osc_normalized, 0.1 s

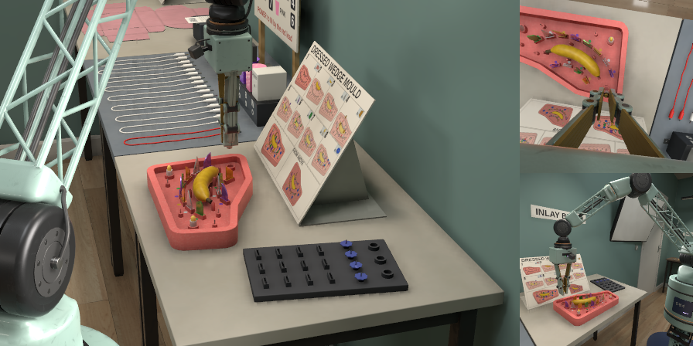R 787 -480 911, 0 0 -100, 100 -1 0, 12. Base. Camera -959 -50 1653, 87 -25 -42, -28 -96 0

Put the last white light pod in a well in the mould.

[0.000, 0.000, -0.049, 0.000, 0.000, 0.000, 1.00, 0.000, 0.000, 0.000]
